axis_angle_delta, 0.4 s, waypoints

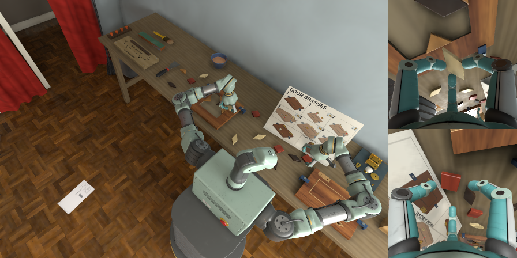R 580 -162 875, 18 16 -97, -76 65 -4, 69, tips 0 -43 146, 37 21 145, -36 21 145. L 503 365 888, 18 -15 -97, 97 18 15, 31, tips 0 28 132, 18 -12 132, -18 -11 132. Base. Camera -336 -91 1995, 42 38 -83, 71 -70 4

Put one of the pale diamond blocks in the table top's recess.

right position: 0.9 0.1 -1.7; rotation: -0.65 0.68 0.34 13.2; gripper: 6.9; thumb: 0.0 0.0 0.0; index: 0.0 0.0 0.0; middle: -0.1 0.1 0.0
left position: -0.2 6.0 -1.8; rotation: 0.39 0.62 0.68 16.2; gripper: 1.5; thumb: 0.0 -0.7 -0.4; index: -0.2 0.5 -0.2; middle: 0.1 0.5 -0.2
base: 0.0 0.0 0.0
